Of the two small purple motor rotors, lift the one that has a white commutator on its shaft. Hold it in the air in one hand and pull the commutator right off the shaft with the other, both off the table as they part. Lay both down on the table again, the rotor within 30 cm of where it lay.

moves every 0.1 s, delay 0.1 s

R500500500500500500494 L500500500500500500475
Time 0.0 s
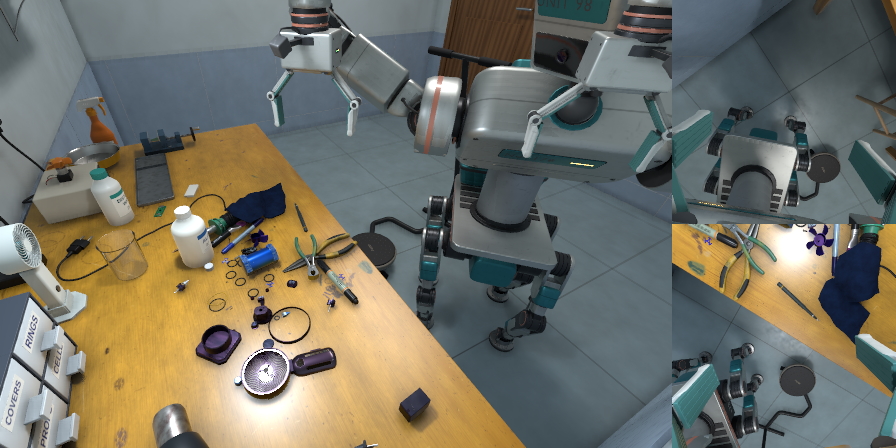C539 R490566414500600500405500532144e490531493 L599562370500600500405500532144e668534341

R498503500498500500500 L498501499
R494508499496500499479 L495502497499501501460
R487517498492500498500 L491503495499501502460
R479526496487500497488 L487505493499501502460
R476530493485499498500 L482507491498501503466
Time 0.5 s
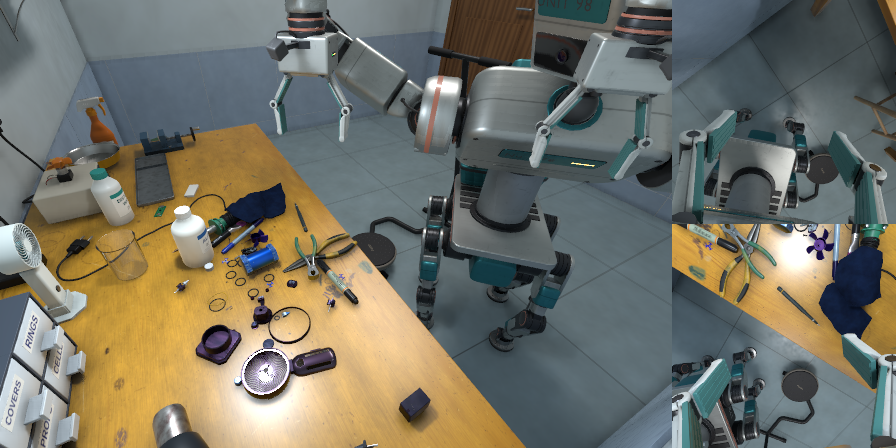C539 R488569414501600495405503532119e488535494 L597563369499600500405499532097e668535341

R476530491485499498490 L476509488497502504460
R480527488488499499500 L471511486496503506471
R483523487490499499483 L467513483495504507471
R484523484491499499500 L464514481495504508500
R482525480490499499468 L462515481494505508500
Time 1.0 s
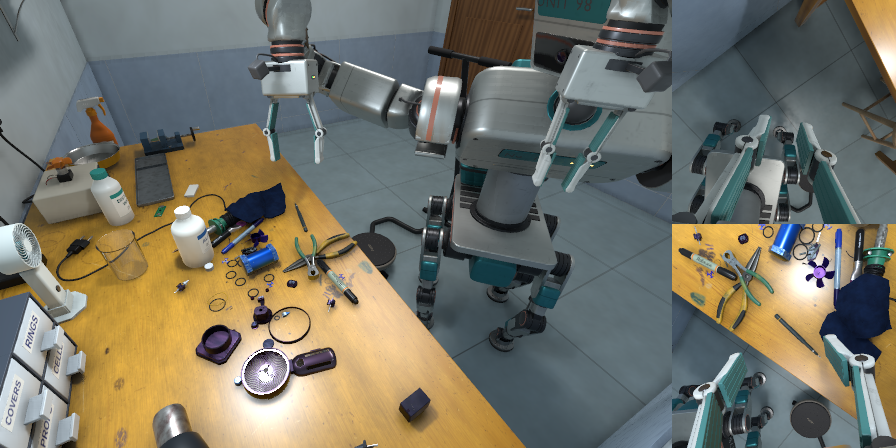C539 R479579410503597477405510530085e481557498 L588566365493600496407495535022e664538341

R480529471490500499500 L461516481493505509500e488508500
R478533461490500499460 L460515481493505509500e491503502
R478534450492501500472 L460515482492506510500e495499504
R479533441495501500482 L459515482491506510500e494500502
R481529436498502501500 L459514482490507511500e495502501
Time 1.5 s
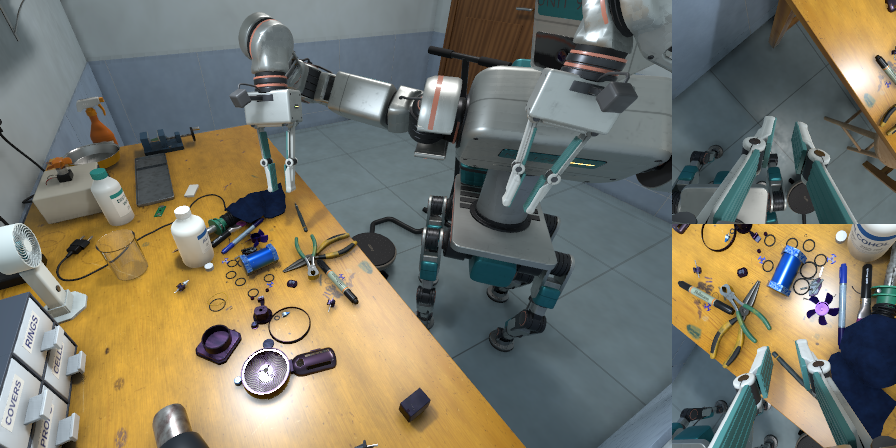C539 R471591398505594466405515528026e479565497 L572572358481598488410488543021e659540342

R483525432502504502500 L459513482488508512500e495504500
R484521431505506502500 L461512483487509513500e495510497
R485517430508508502500 L463510483485509513500e495516495
R484514431511510502500e501510405 L466507483485509513500e496517494
R482511434513512503500e507488413 L468505484484509512500e497516494
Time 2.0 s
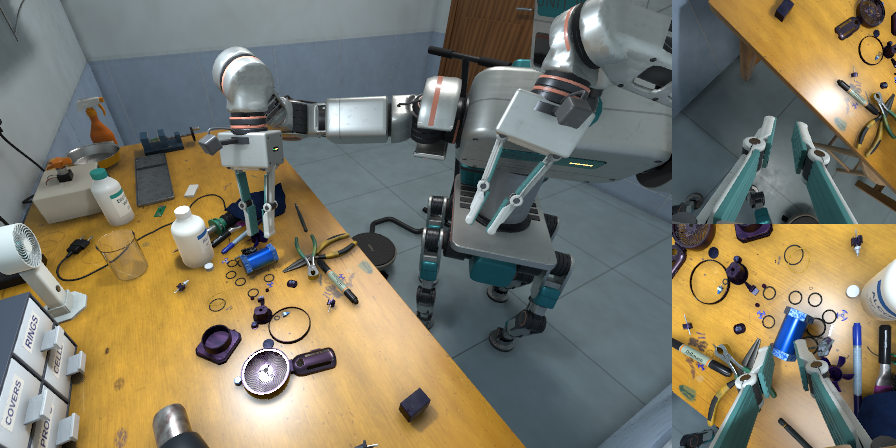C539 R463600373502595470407513534026e471581467 L557577352465591477418482554021e657542342

R475510441515514503500e512473422 L470502484483510512500
R467509449515517503500e516465429 L471501484483510511500
R457511462514521503500e518464439 L473501483484509511500
R448512475512525503500e520466448 L474500483484509510500e501509494
R442511490509526503500e518471460 L477499486486508509500e502507495
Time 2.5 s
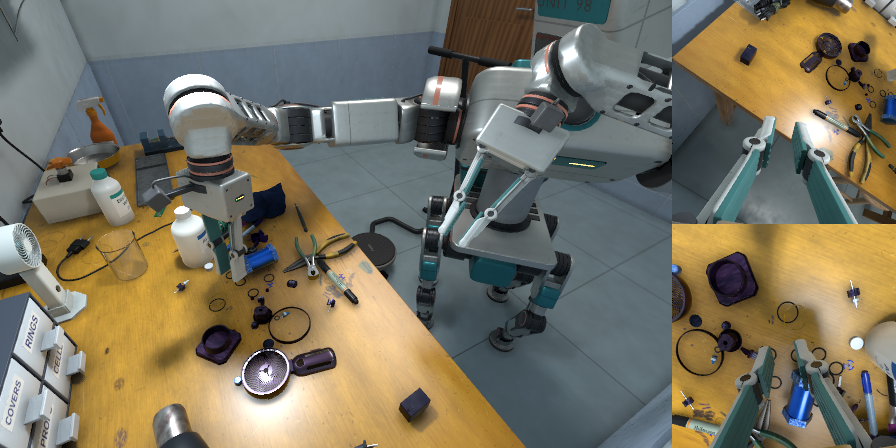C539 R452605352497599490415503553026e474574436 L546578346448578464428483567021e656548340

R439512502506526502500e515479469 L481498488488507507500
R446511509504522502500 L485499491491505506500
R458510510501517501500 L489500493494504504500
R473506509 L493499496496502503500
R485503506500506501500
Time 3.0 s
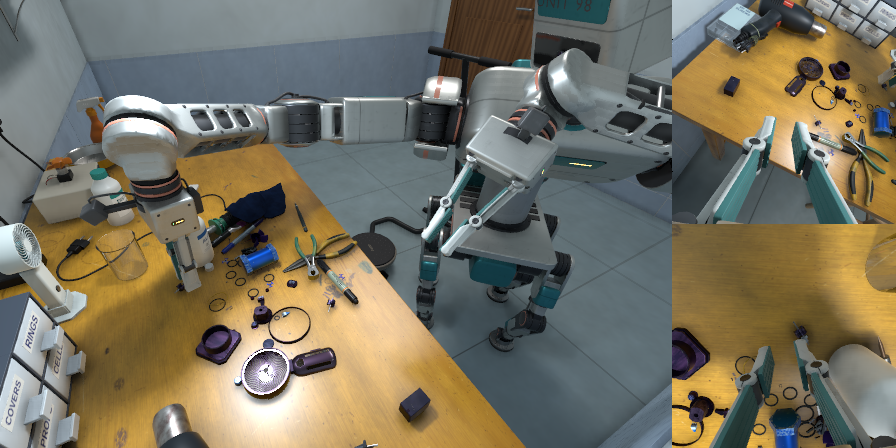C539 R432609353494600499434497575026e480566423 L539578342439567459435486575021e656551339

L498500499
hold
hold
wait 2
R499501500
R497503500
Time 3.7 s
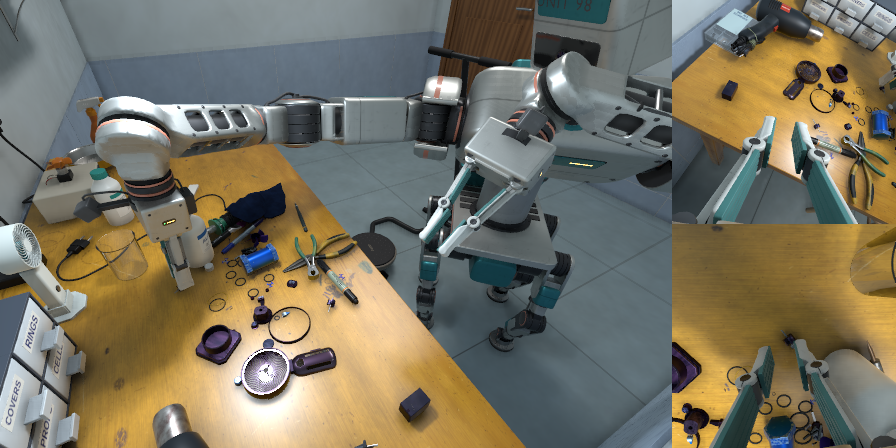C539 R430609354493600499437497577026e480566422 L538578342438566459436486575021e656551339

R496504500499501500500
R495505499
R494505499499502500500
R494506500
R495506499
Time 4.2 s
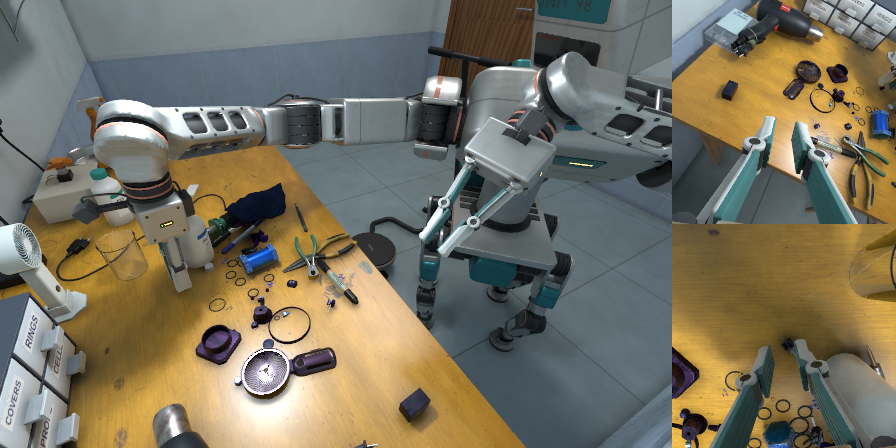C539 R428611354493600498438497578026e480566422 L538578342438566459436486575021e656551339

R496507499500501500500
R496507499
R497507499
R496507499
R497507498
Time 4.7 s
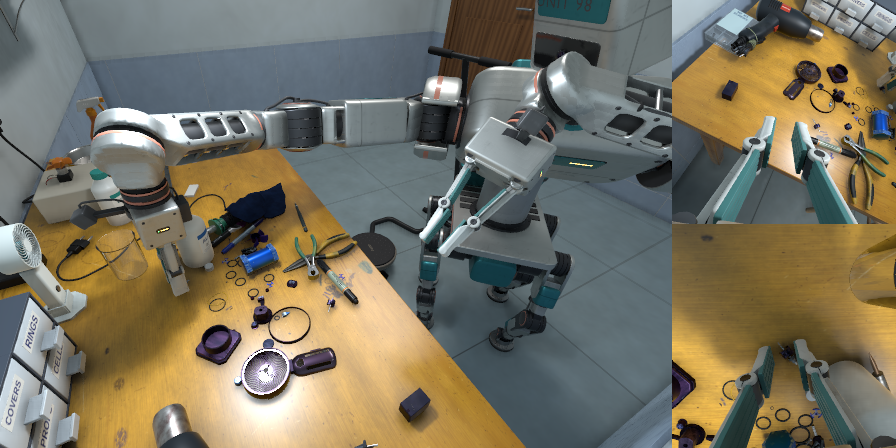C539 R427613354494600498439497579026e481567420 L538578342438566459436486575021e656551339

R497507498
R497507498
R497507499
R497507498
R497507498
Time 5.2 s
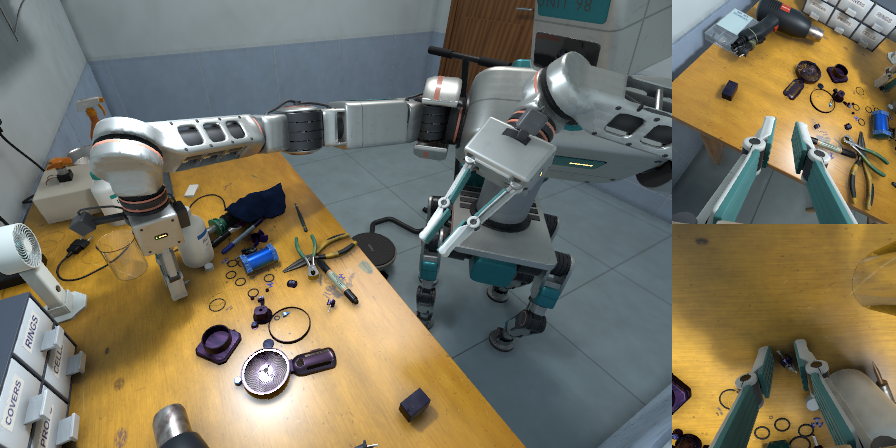C539 R425616353494600498439497579026e482568419 L538578342438566459436486575021e656551339

R500500500
hold
hold
hold
hold
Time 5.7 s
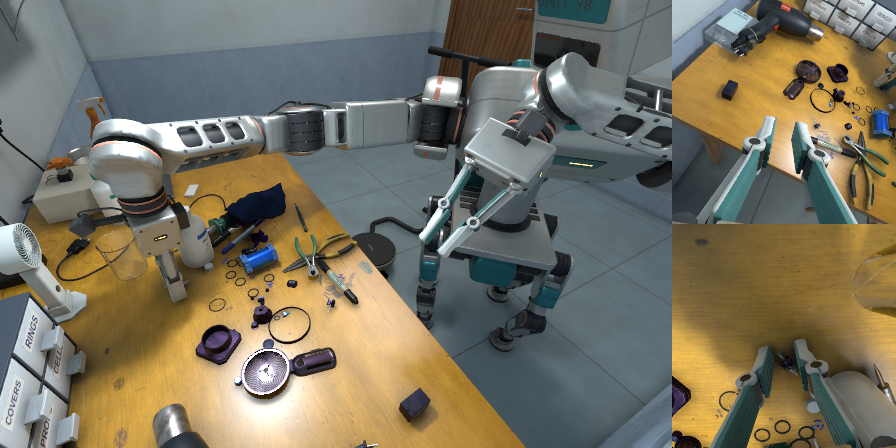C539 R425616353494600498439498579026e482568418 L538578342438566459436486575021e656551339

hold
hold
R500499500500500500474
hold
hold
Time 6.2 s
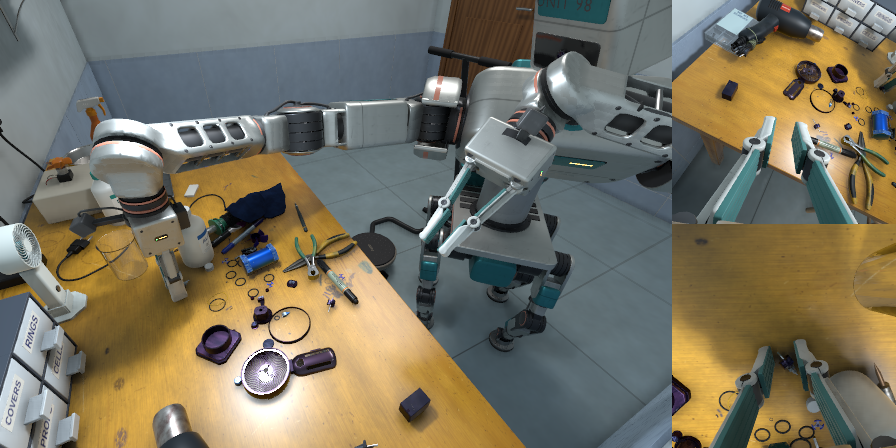C539 R425616353494600498439497579020e482568419 L538578342438566459436486575021e656551339

hold
R500500500
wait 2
R501494500 L499500499
R503487499 L498500499499501501500
R508472497 L497500498
R515461496501500499500 L497500498498501501500
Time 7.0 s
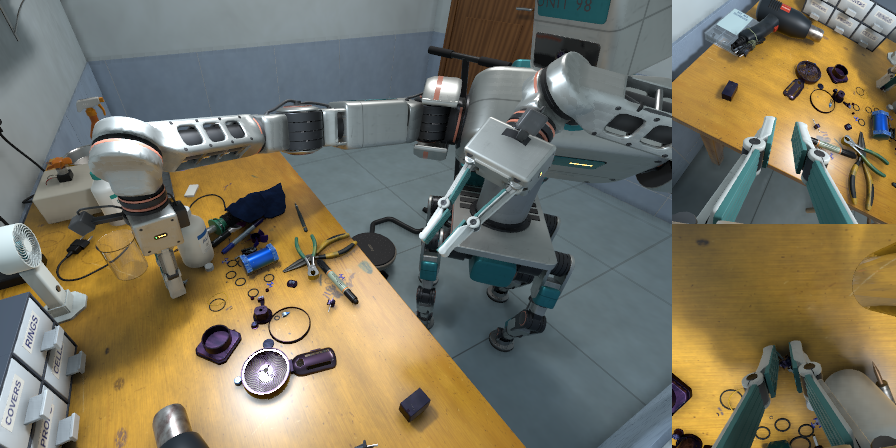C539 R426615353494600498439498579015e482568419 L538578341437566459436486575021e656551339

R529456492502501497500 L497500497498501501500
R543459489503502494500 L496500498497502501500
R557468485505503492500 L494500497496502502500
R565476483506503490500 L492500496495503502500
R569482482506504489500 L491500495495503503500
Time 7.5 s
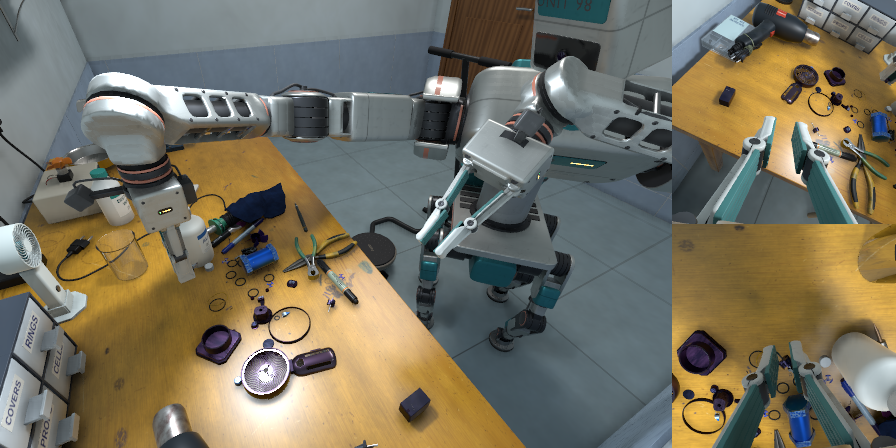C539 R437600350498600500440499580015e485559416 L537578341436564458437488577021e656552338

R571484482506504488500 L490499494494504503500
R572485482506504488500e516485484 L489500493493505503500
R572485482506504488500e518483483 L487500493492505503500
R572485482507504488500 L486500493492505504500
R571485482507504488500 L486500494492506504500
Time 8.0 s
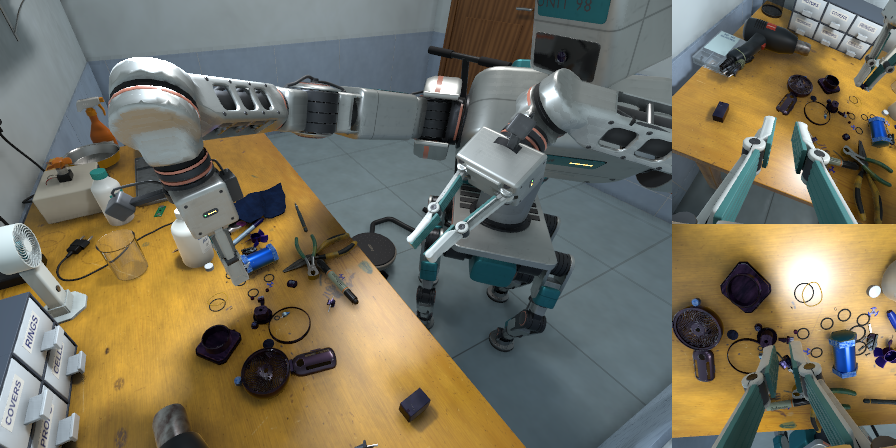C539 R463594342512599507444501583015e490554410 L533578338431558456442492581021e656554338

R571485482507504488500 L487500494493506504500
R571485482507504488500 L488501493493505503500
R571485482507504489500 L489501494494505503500
R571484482507504489500 L491500496494504502500
R567486483506504490500 L493501497495504502500
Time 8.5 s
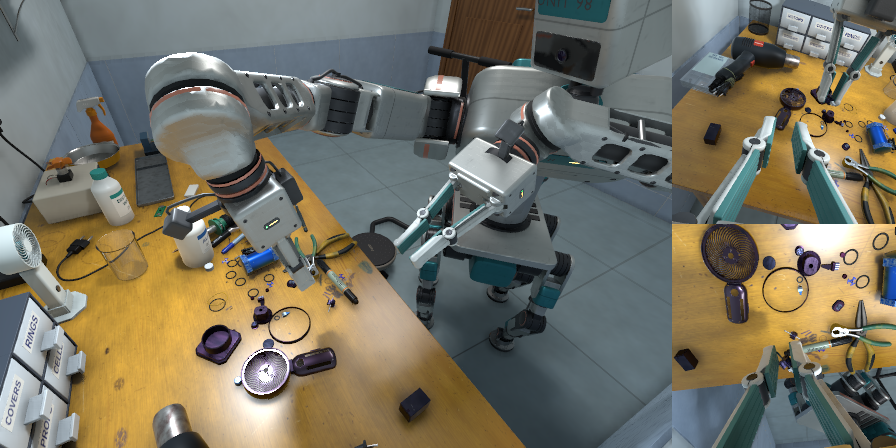C539 R490588334528595515449502586015e499550401 L528578336426550456448497585021e655557337

R561487484506503490500 L494501497496503501500
R548489488505502492500 L495500498497502501500
R535491491503502494500 L496500498498502501500
R521495494 L496500498498502501500
hold
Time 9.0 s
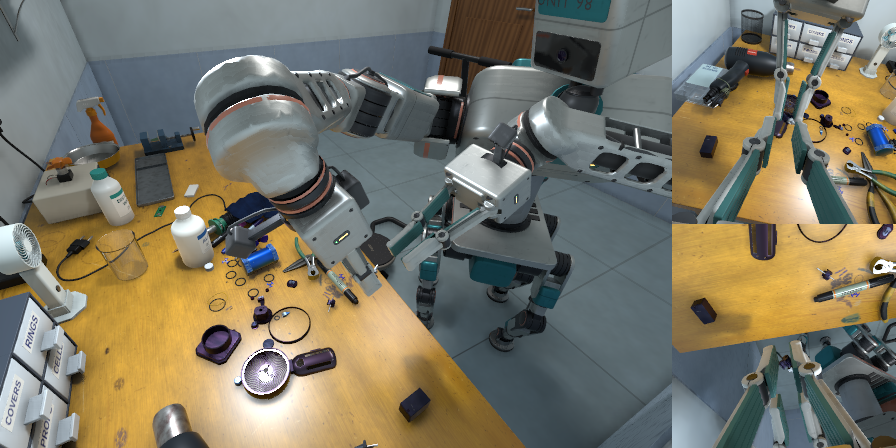C539 R511583328539590520452501588015e511546392 L525578335423547457451500587021e655559337

L497500499
hold
L499500500
hold
hold
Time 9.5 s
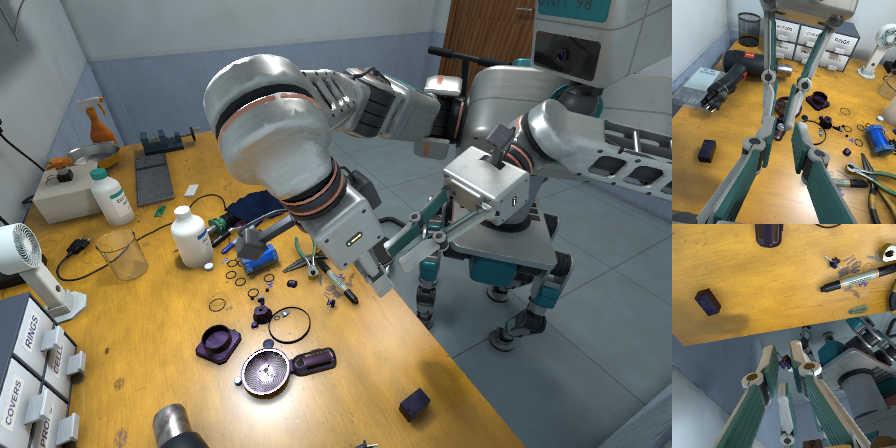C539 R514583327541589520453502588015e511546392 L524578335422546457453501588021e655560337

L496503497499500500500
L492505495
L489507493
L488507493
L490506494e494500503
L492505496e496496503
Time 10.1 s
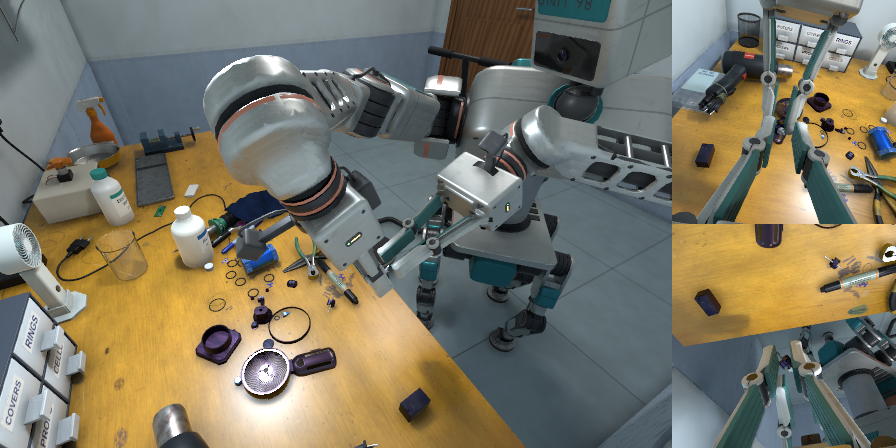C539 R514583327540589520453502588015e511546392 L521580333422545457452502588021e653561338

L495503497e498495502
Le500497501
hold
hold
L499502498499500500479
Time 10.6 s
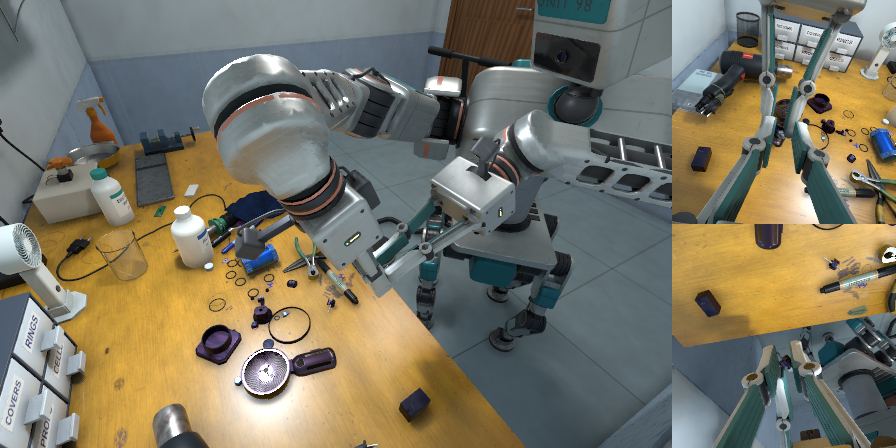C539 R513583327540589520453502588015e511546392 L520581332422545457453502588021e652560339

hold
L499501499
L499501501500501500500
hold
hold
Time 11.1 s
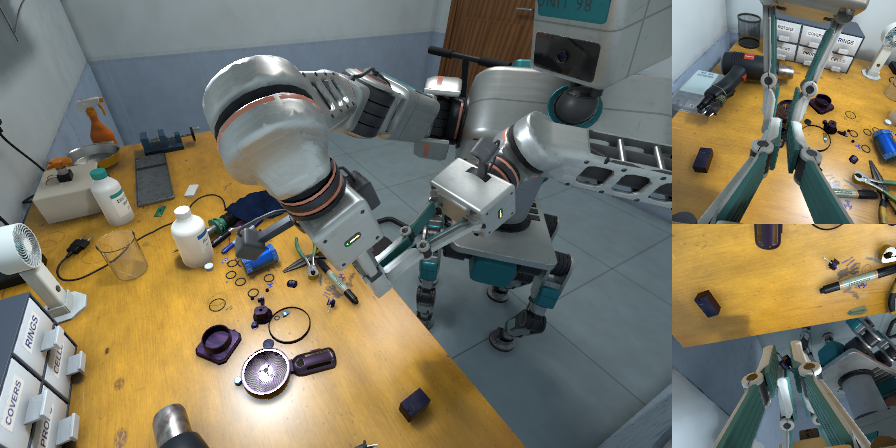C539 R513583327540589520453501588015e511546392 L519581332422545456452503588008e652560339

hold
L499500503
L499499506
L499498509
L499498511
L499497514
L500497516
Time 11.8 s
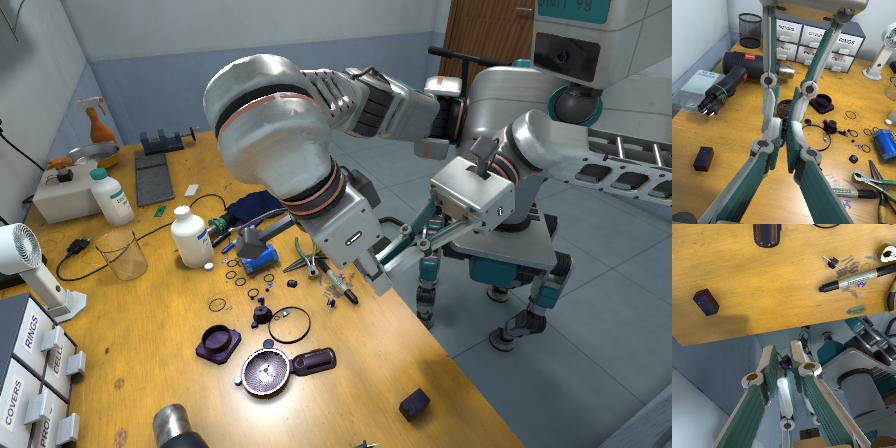C539 R514583327540589520453501588015e511546392 L520581332423545455451503587008e651559339

L499496519
L499495521
L499495523501503501500
L499494526
L499494527
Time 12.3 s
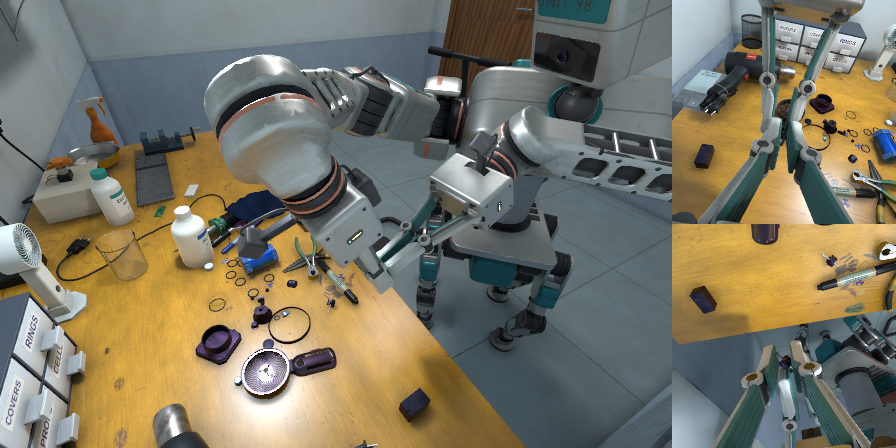C539 R514583328541589521452501588015e511546393 L520580334424545454450504586008e651558340

L499494528
L499496521
hold
hold
hold
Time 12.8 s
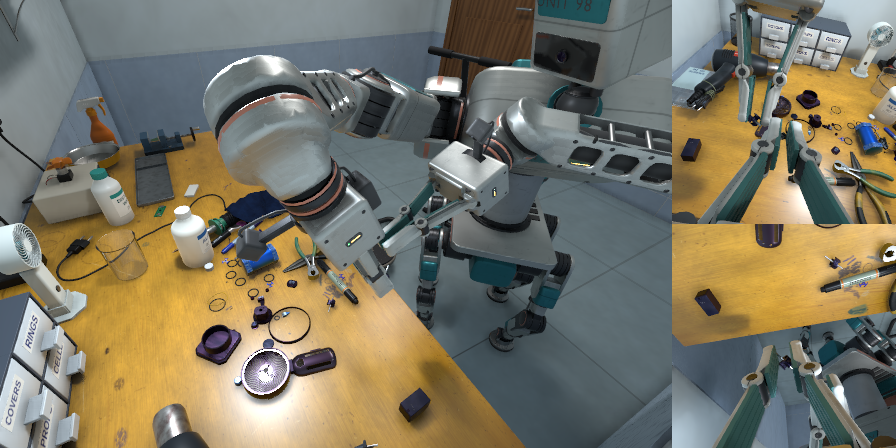C539 R514583327541589520453502588015e511546392 L520578341422545457453502588008e650556341

hold
hold
R493501502500499501500 L500502499
R485503504499499502500 L500504497
R470506508497498504500 L499508495501500499500
R455510512496498507500 L499513492
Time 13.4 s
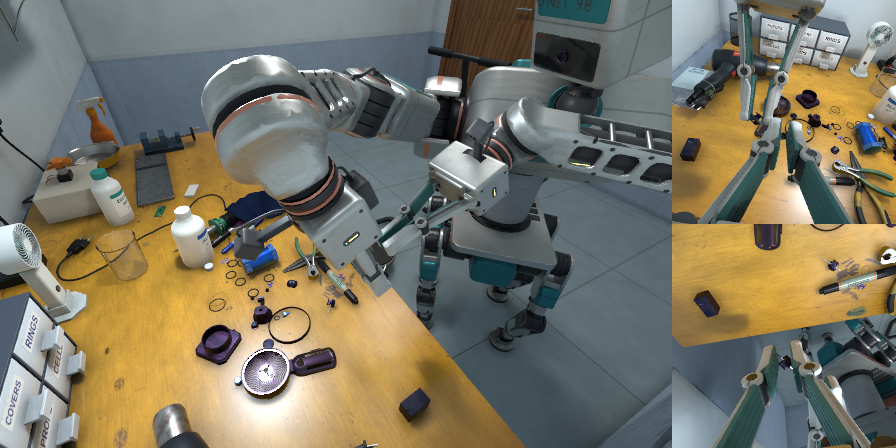C539 R513583327540590520452502588015e511546392 L520579342422545457453502588008e651556340

R442513516494497509500 L498519490502500498500
R433514518494497510500 L499524487502500498500
R429515519493496511500 L498529483502500497500
R426515519493496511500 L498532481503500497500
R426515519493496512500 L498535480503500496500
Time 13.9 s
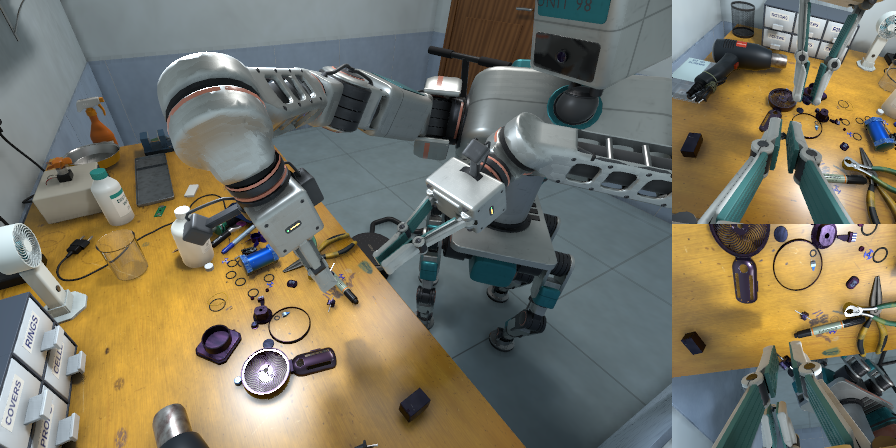C539 R492588333530594515449502586015e501547400 L520585338423547458453502588008e651560339

R426515519493496512500 L498536480503499496500
R426515519493496512500 L498535481503499497500
R426515520494496512500 L498533483502499497500
R426516520494496512500 L499530487502500498500e499509499
R425516520494496512500 L500527489e500506499
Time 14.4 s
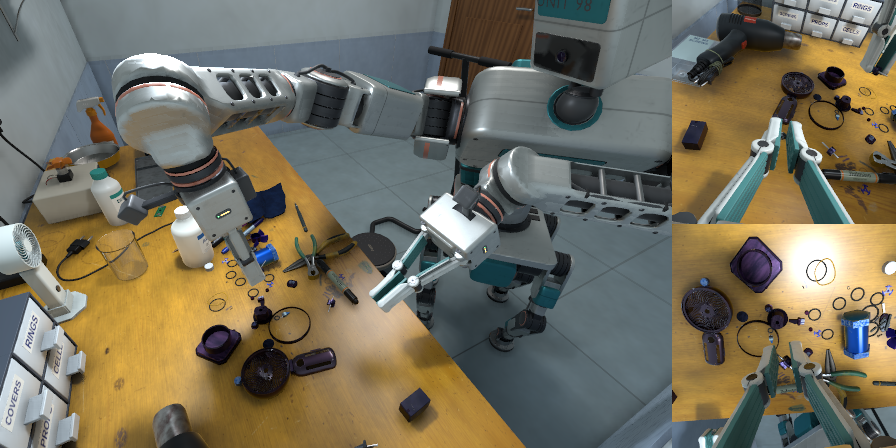C539 R464593342514599508444502583015e492549409 L519599330425552459452500588008e650567339

R425515520494496512500 L500525493501500499500
R427515519494496512500 L500525495
R435519517495497511500 L500525497
R445524514496497509500 L500524499
R460530510497498507500 L500519500
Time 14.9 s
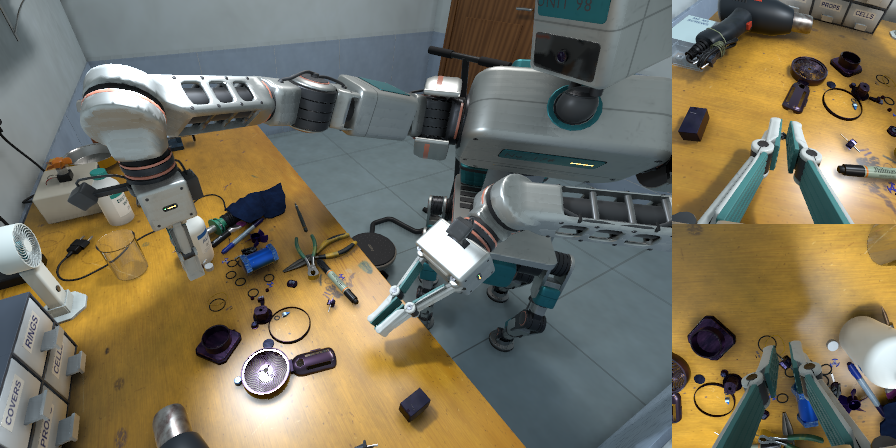C539 R437599350499600501440499580015e487553415 L519609327426554460452500588008e650570338

R473535506 L500515500
R484535504 L500512500
R491531502 L500509500
R495524501 L500507500
R498517501 L500505500
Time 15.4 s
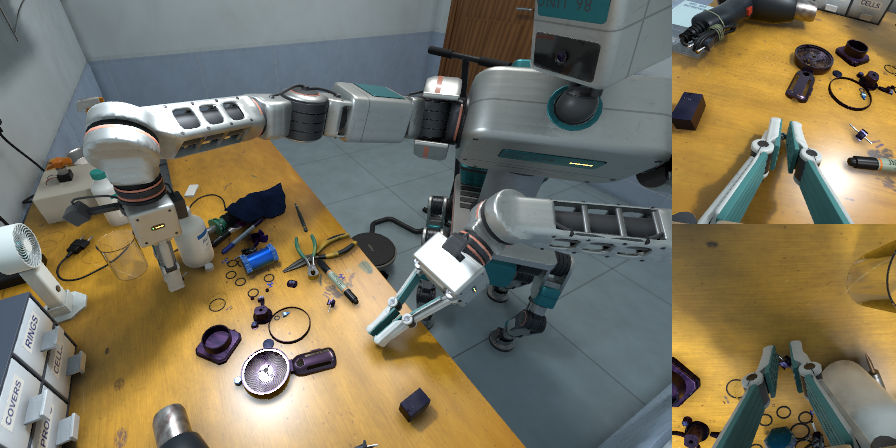C539 R426612353493600499439497579015e483560418 L518615327426554460452500588008e650574338

hold
R500505500500500500511 L500502500500500500513
R500502500
hold
hold
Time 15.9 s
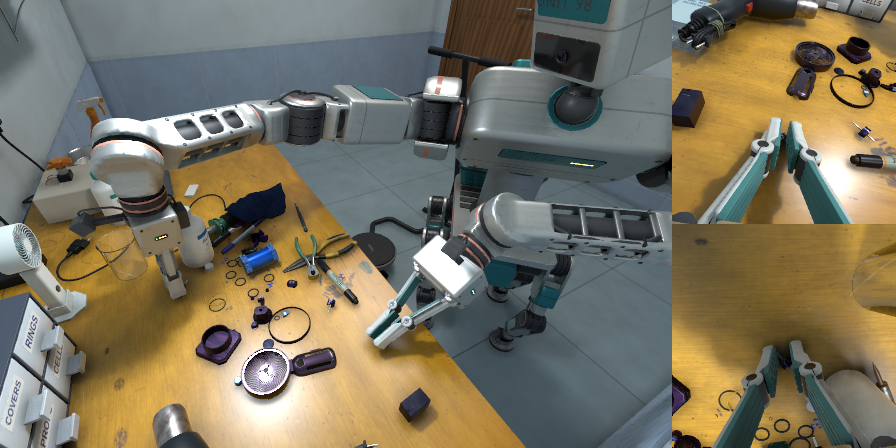C539 R425616353493600499439497579022e482562419 L518616327426554460452500588012e650575338

hold
hold
R500494500 L500495500
R500488500 L500489500
R500475500 L502478501
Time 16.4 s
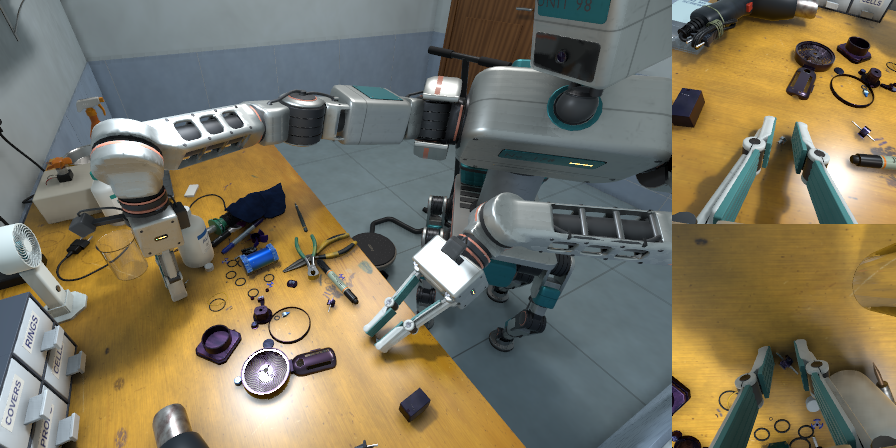C539 R425616353493600499439497579026e482563419 L518616327426554460452500588021e650575338

R500465500 L505469503
R500458500 L508463505
R501456500 L510462506
R501462500500500500500 L509467506
R502471501e524487473 L507475504501500500500
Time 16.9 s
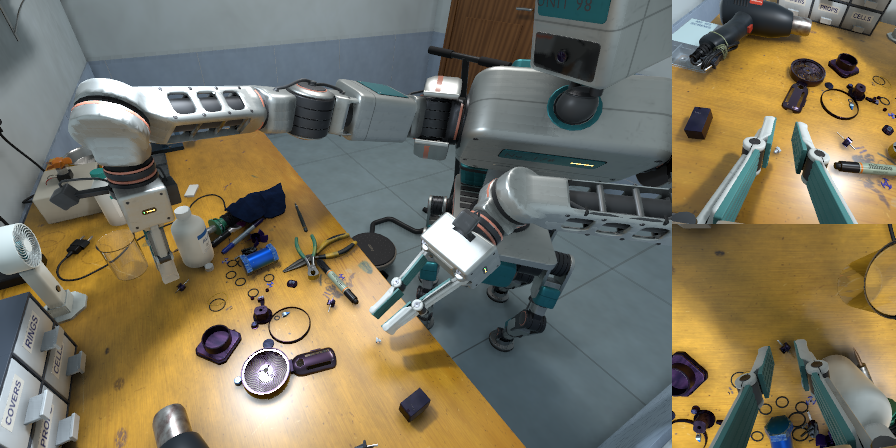C539 R425602353493600499439497579026e487556414 L521604329426554460452500588021e651567338

R502482501e516493484 L504484503
Re508496491
hold
hold
R500499500
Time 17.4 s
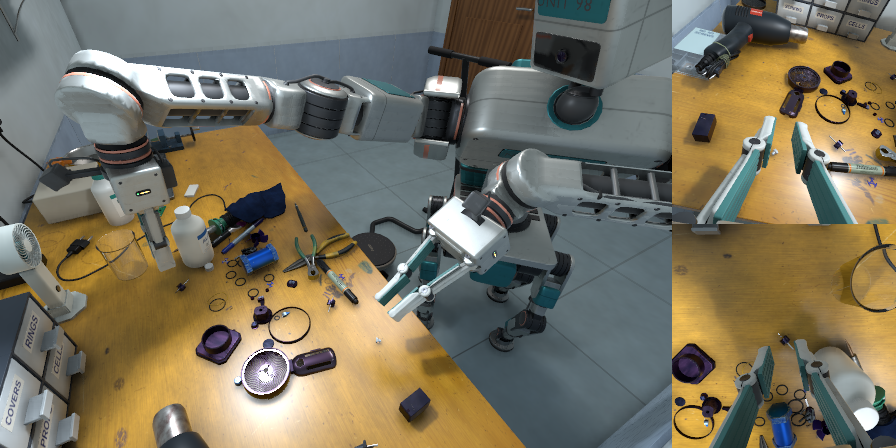C539 R426596353493600498439497579026e493553407 L522599329426554460452500588021e653563337

L500500500
hold
hold
hold
hold
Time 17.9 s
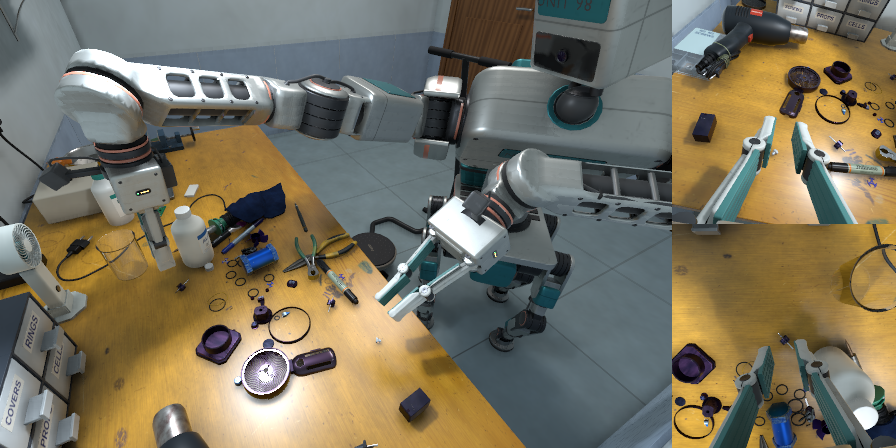C539 R426596354493600499439497579026e493553406 L522599329426554460452500588021e653563337

hold
hold
hold
hold
hold
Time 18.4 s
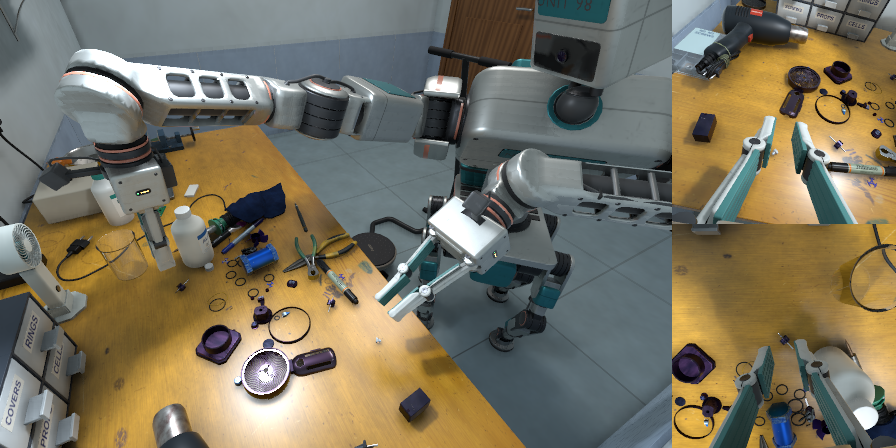C539 R426596354493600499439497579026e493553406 L522599329426554460452500588021e653563337

done
